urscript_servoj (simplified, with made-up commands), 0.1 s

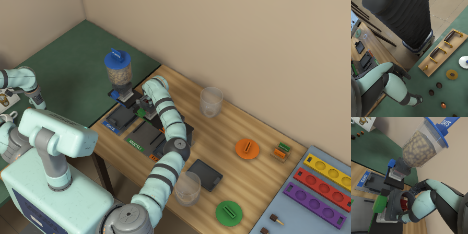R joints 89 11 -62 52 93 -65 18, 591 137 233, 0 0 -100, 55 83 0, 51, tips 13 9 104, 17 72 106, 3 72 106. L joints 61 122 -79 123 125 -66 -64, 289 498 220, 7 54 -84, 4 84 54, 31, tips 13 -9 104, 12 -69 105, 5 -37 62. Torso joints 240. Base. Camera -165 -556 1478, 48 35 -80, 58 -81 -1
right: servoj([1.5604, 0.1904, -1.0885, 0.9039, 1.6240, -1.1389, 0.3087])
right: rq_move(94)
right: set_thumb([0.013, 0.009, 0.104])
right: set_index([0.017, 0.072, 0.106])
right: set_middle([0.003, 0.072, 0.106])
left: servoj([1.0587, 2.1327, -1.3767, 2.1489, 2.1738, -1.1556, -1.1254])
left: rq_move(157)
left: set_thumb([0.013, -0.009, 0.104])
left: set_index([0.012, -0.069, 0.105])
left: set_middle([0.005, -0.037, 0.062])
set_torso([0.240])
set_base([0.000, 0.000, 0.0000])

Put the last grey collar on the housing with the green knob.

right: servoj([1.5573, 0.1868, -1.0885, 0.8975, 1.6210, -1.1339, 0.3031])
right: rq_move(142)
right: set_thumb([0.015, 0.026, 0.102])
right: set_index([0.016, 0.062, 0.105])
right: set_middle([0.004, 0.065, 0.105])
left: rq_move(156)
left: set_thumb([0.013, -0.009, 0.105])
set_base([0.000, 0.000, 0.0002])
